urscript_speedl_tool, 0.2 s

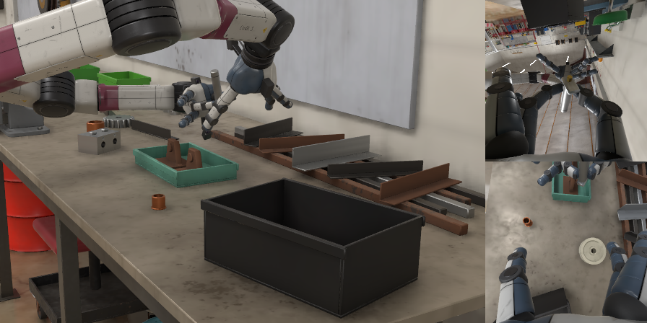R -3 257 1379, -20 80 56, 82 -18 55, 126, tips 0 -75 145, 23 103 129, 0 74 147, -23 102 130. L -54 261 1529, 37 -10 -92, 90 -22 38, 11, tips 0 17 143, 23 -89 140, 0 -11 146, -23 -82 144. Camera 470, 0 25 97, 100 -1 0

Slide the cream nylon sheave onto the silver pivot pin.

speedl(in_tool([-0.120, 0.138, 0.126, -0.24, -0.39, 0.87]), a=5) # right
rq_move(0) # right
set_thumb([0.000, 0.000, 0.000]) # right
set_index([0.000, 0.000, 0.000]) # right
set_middle([0.000, 0.000, 0.000]) # right
set_ring([0.000, 0.000, 0.000]) # right
speedl(in_tool([0.058, 0.127, -0.039, -0.42, 0.16, -0.66]), a=5) # left
rq_move(254) # left
set_thumb([0.000, 0.000, 0.000]) # left
set_index([0.000, 0.000, 0.000]) # left
set_middle([0.000, 0.000, 0.000]) # left
set_ring([0.000, 0.000, 0.000]) # left
